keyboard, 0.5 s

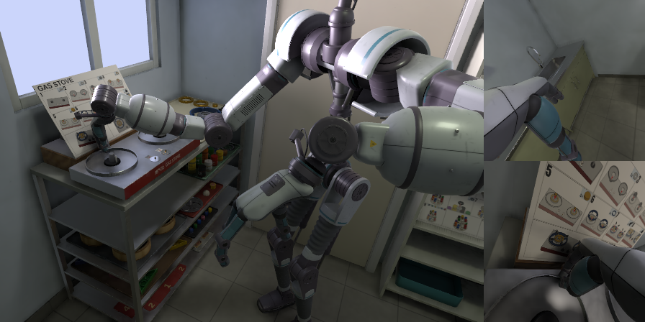R -517 663 1180, 12 99 -7, -55 12 82, 0, tips 22 52 152, 30 68 153, 7 68 154. L 61 462 477, 0 100 0, 91 0 42, 119, tips 22 14 152, 30 -130 154, 6 -130 154. Base. Camera 755, 4 50 86, 100 -7 0

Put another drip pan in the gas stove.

R> f1 thumb -8 -45 27 index 1 28 15 middle -1 16 9
